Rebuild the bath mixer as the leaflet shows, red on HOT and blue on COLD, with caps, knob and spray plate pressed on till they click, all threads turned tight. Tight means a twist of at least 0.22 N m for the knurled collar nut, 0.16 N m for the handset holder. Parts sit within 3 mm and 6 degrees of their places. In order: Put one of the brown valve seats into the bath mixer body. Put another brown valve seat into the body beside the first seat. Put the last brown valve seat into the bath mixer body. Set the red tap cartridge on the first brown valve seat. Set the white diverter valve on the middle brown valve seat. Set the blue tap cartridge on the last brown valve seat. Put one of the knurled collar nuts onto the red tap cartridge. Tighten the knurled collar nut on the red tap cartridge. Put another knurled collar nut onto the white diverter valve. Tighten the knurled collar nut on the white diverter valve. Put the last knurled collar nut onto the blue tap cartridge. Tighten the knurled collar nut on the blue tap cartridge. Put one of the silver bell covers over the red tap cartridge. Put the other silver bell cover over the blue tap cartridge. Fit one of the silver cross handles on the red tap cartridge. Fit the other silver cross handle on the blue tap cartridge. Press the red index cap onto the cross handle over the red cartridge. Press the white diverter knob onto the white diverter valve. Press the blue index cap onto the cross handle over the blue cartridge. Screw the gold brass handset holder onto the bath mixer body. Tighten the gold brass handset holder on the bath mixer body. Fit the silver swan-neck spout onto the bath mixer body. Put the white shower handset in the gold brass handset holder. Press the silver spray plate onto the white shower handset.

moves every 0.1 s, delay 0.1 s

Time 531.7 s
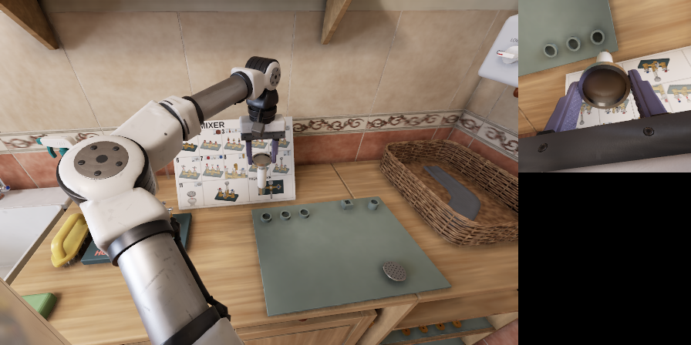C537 R496589381501600500401501489055e448545303 E528537

R442494494
R442493494
R441493494
R441494494
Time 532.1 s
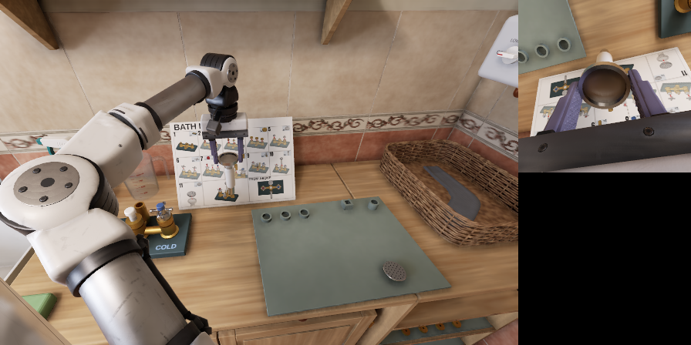C537 R473586378500600500401500489055e441545294 E528537

R442494494
R442494494
R442493494
R442494494
